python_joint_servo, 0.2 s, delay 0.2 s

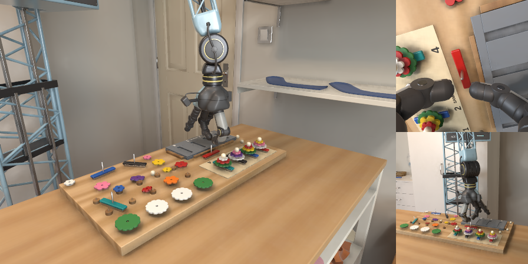R joints 5 73 6 94 -22 15 -115, 702 2 76, 0 0 -100, -69 72 0, 18, tips 0 -22 158, 30 123 159, 0 19 160, -30 123 159. Torso joints 881. Camera 895 -757 373, -28 90 -32, 95 30 -1
arm.servo_j([0.080, 1.269, 0.104, 1.635, -0.391, 0.254, -2.004])
arm.gripper.move(0.018)
arm.move_thumb(0.000, -0.022, 0.158)
arm.move_index(0.030, 0.123, 0.159)
arm.move_middle(0.000, 0.019, 0.160)
arm.move_ring(-0.030, 0.123, 0.159)
torso.move(0.881)

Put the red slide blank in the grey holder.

arm.servo_j([0.067, 1.291, 0.090, 1.626, -0.399, 0.237, -1.998])
arm.move_thumb(0.000, -0.021, 0.158)
arm.move_index(0.030, 0.126, 0.157)
arm.move_ring(-0.030, 0.126, 0.157)
